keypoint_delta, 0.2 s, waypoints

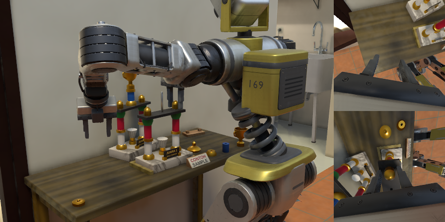R 30 313 1377, 0 100 0, 74 0 -67, 39. L -214 326 1064, -10 91 41, 97 0 23, 54. Base. Camera 532, 0 24 97, 100 1 0

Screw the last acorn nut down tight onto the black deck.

R500500500496500495504500505 L500500500 B500500500
